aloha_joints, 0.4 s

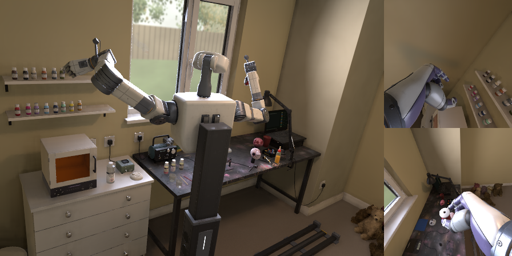R joints 53 60 6 107 23 -115 86, 499 -578 746, 71 0 -71, 0 -100 0, 4, tips 16 34 124, 16 60 125, 6 45 62, -10 43 56, -22 42 51. L joints 38 130 -19 120 67 -78 148, 389 599 797, 78 30 -54, 36 -93 0, 30, tips 15 -16 124, 15 -78 126, 6 -44 74, -10 -40 66, -21 -39 59. Torso joints 921. Base. Camera -1231 681 1097, 84 -42 -33, -41 -91 11
[0.668, 2.275, -0.338, 2.096, 1.165, -1.362, 2.579, 0.32, 0.015, -0.016, 0.124, 0.015, -0.078, 0.126, 0.006, -0.044, 0.074, -0.010, -0.040, 0.066, -0.021, -0.039, 0.059, 0.930, 1.041, 0.105, 1.867, 0.407, -1.999, 1.501, 0.04, 0.016, 0.034, 0.124, 0.016, 0.060, 0.125, 0.006, 0.045, 0.062, -0.010, 0.043, 0.056, -0.022, 0.042, 0.051, 0.921, 0.000, 0.000, 0.000]

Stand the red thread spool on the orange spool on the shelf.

[0.671, 2.276, -0.341, 2.096, 1.166, -1.363, 2.578, 0.31, 0.015, -0.016, 0.124, 0.015, -0.078, 0.126, 0.006, -0.044, 0.074, -0.010, -0.040, 0.066, -0.022, -0.039, 0.059, 0.928, 1.042, 0.110, 1.873, 0.409, -2.001, 1.502, 0.00, 0.017, 0.045, 0.121, 0.018, 0.048, 0.122, 0.006, 0.045, 0.063, -0.010, 0.042, 0.056, -0.022, 0.042, 0.051, 0.921, -0.005, 0.029, 0.256]
